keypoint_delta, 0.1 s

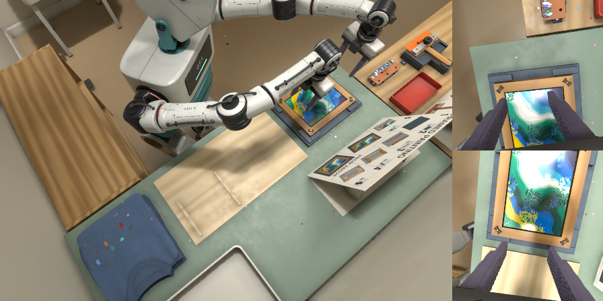R 233 863 542, -6 100 6, 62 8 -78, 70. L 413 863 687, -5 100 7, 62 8 -78, 70. Base. Camera 1027, -5 93 37, 100 5 0

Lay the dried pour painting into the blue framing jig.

done
